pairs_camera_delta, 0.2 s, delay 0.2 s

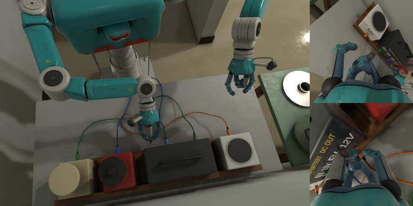R -16 135 773, 8 91 40, -8 -39 92, 0, tips 0 -14 123, 12 0 124, 0 -17 79, -10 0 123. L 303 -43 708, 11 86 49, 15 48 -87, 0, tips 0 -17 96, 21 0 123, 0 16 68, -21 0 123. Base. Camera 840, 1 -33 -94

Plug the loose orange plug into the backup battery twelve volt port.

R: position x=+2 y=+6 z=-1 thumb thumb_x=+0 thumb_y=+0 thumb_z=-1 index index_x=-12 index_y=+0 index_z=-6 middle middle_x=+0 middle_y=+0 middle_z=-1 ring ring_x=+12 ring_y=+0 ring_z=-6 | L: grip=+1 thumb thumb_x=+0 thumb_y=-6 thumb_z=-11 index index_x=+0 index_y=+0 index_z=+0 middle middle_x=+0 middle_y=+0 middle_z=+8 ring ring_x=+0 ring_y=+0 ring_z=+0 | base forward=+0 left=+0 turn_left=+0.0
